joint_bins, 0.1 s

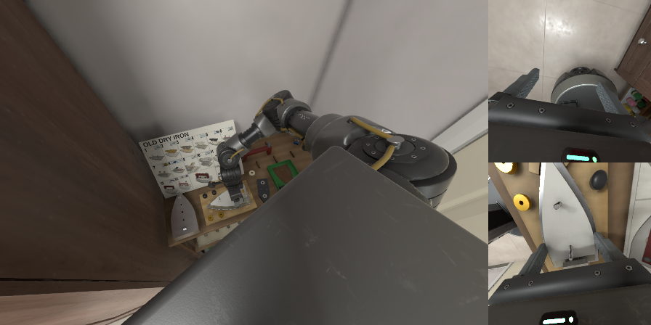R joints 65 31 -113 99 -57 -26 -96, 399 -226 847, 0 0 -100, 94 -33 0, 89. L joints 0 4 129 38 3 -41 118, -57 452 570, 0 0 -100, 93 -36 0, 110. Torso joints 923. Base. Head -40 55. Camera 105 -46 1608, 44 -37 -82, -64 -77 0

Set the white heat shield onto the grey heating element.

127 128 128 126 129 128 127 193 128 128 128 128 128 128 128 255 128 128 128 128 128 128
